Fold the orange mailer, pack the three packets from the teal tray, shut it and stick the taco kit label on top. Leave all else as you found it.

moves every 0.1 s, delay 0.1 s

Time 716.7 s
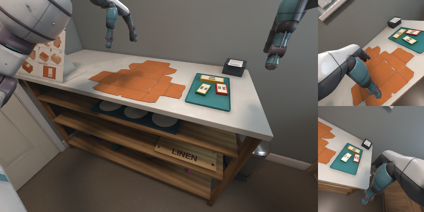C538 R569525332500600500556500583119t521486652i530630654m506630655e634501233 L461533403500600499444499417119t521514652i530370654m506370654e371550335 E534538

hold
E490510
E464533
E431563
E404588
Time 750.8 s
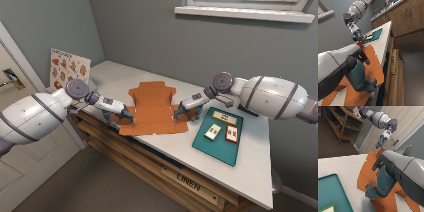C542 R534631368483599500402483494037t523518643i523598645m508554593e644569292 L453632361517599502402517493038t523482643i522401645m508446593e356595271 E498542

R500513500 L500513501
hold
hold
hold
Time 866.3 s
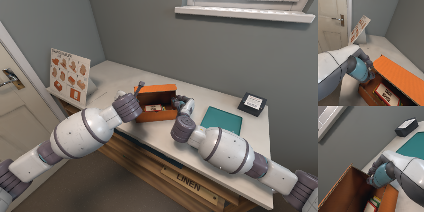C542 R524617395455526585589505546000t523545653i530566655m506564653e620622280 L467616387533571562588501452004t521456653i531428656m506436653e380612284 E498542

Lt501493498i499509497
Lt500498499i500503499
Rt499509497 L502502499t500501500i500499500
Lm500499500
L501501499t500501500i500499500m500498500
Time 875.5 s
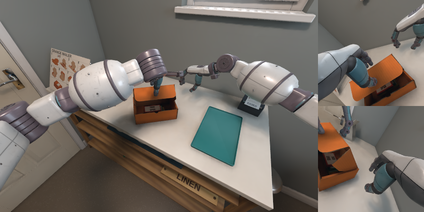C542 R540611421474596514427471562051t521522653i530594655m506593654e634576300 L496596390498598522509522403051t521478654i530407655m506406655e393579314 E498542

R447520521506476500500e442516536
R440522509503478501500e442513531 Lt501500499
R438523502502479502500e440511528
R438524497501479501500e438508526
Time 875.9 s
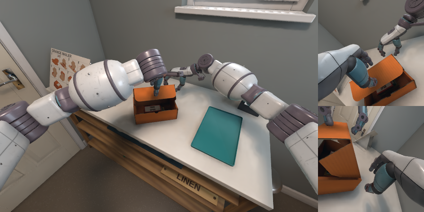C542 R517621428468594510410467529051t521522653i530594655m506593654e609583317 L496597390498598522509522403051t521478653i530407655m506406655e393579314 E498542

R440524492501478500500e437504523
R449522486500479500500e446502517
R473512484500488500500
R494503487500496499500
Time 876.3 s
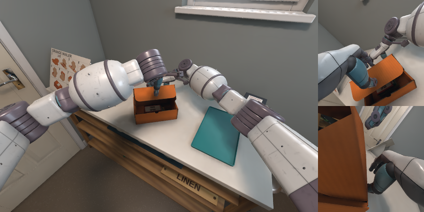C542 R493630423465594500406465500051t521522653i530594655m506594654e583586326 L496597390498598522509522403052t522479653i530407655m506406655e394578314 E498542

R504499492 Lt499499501
hold
Lt500498501
hold
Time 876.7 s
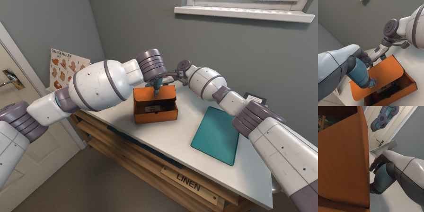C542 R493630421466594500406466499051t520522653i530594655m506593654e583587326 L496597390498598522509522403052t521479654i530407655m506406655e393579314 E498542

Rt502500500
Lt500497500
L500502500501500500500t500497499
L500507498504500501500
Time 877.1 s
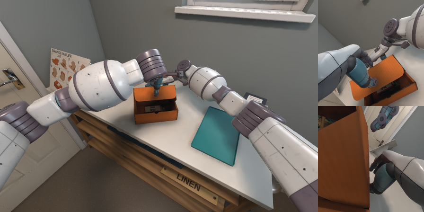C542 R493630421466594500406466499051t521522653i530594655m506593654e583587326 L496597390498598522509522403052t521479654i530407655m506406655e393579314 E498542

L500513496507500501500
L500516496508500500500
L499516497507500500500
Rt502499500 L499517498506500501500
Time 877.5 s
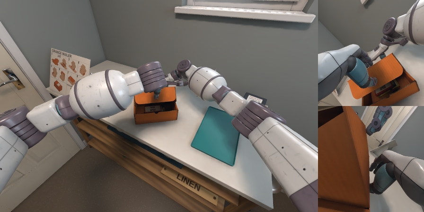C542 R493630421466594499406466499051t521523653i530594655m506593654e583587326 L496601389497595531509531405049t522476653i530407655m506406655e392582312 E498542

L499517500505500501500t499500500e496507495
L500516501504500500500t499501500
L500515501504500500500
L499513500504500501500
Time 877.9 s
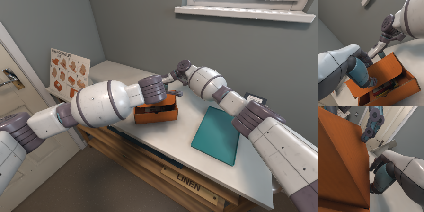C542 R493630421466594499406466499051t521522653i530594655m506593654e583587326 L496607388497593537509537407050t521477653i530407655m506406655e390585310 E498542

L499511500503500501500t500500501
L500507501
hold
hold
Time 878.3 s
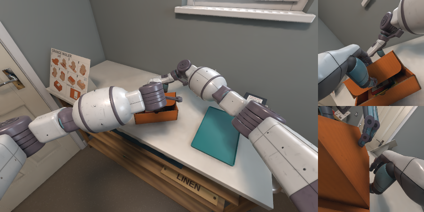C542 R493630421466594499406466499051t521522653i530594655m506593654e583587326 L496611388496592539508540409052t521479654i530407655m506406655e390588308 E498542

Rt501499501 L500502501501500500500t500499500
L500505498505500500500
L500509496509500500500
L500511494511500501500t500498500
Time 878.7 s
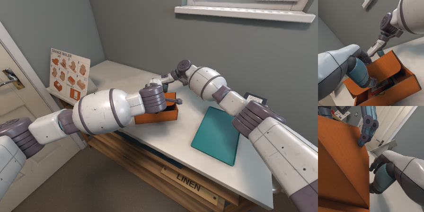C542 R493630421466594499406466499052t521521654i530594655m506593654e583587326 L496611388496590544508544410052t521479654i530406655m506406655e389589308 E498542

L500512494511500501500e497509493
L500513494510500501500
Rt502501499 L500513494509500501500
L500510495t500499499
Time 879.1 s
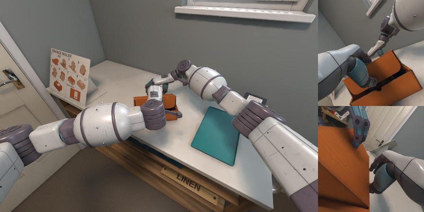C542 R493630421466594499406466499052t521521654i530594655m506593654e583587326 L496616385495582556507557418052t521478654i530405655m506406655e388593305 E498542

L500505497497500500500i499502499
Rt501500500 L500501498484500499500
L500498499475499498500e505485511
L500498498475499498500t501496500i500502500
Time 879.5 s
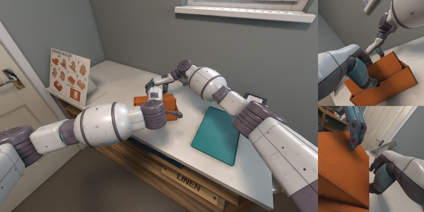C542 R493630421466594500406466499051t522522653i530594655m506593654e583587326 L496617383496589546508546411054t521480653i530405654m506405655e388594304 E498542

L501501497479500498500t501494500i500504500m500503500
Rt499500500 L501508496485501498500m500503499
L501511497491500499500t500502500i501500500m500502499
L501512497495500499500e501501500
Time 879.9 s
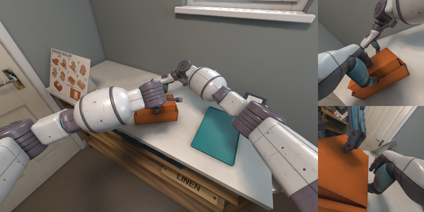C542 R493631421466594500406466499051t522522653i530594655m506593654e583587325 L496619381498598520509520402047t522474653i529408654m506405654e391591308 E498542

L500512497m500502500
R500499501 L500510498i500499500
R500499502 L500508499
R500497502 L500506500
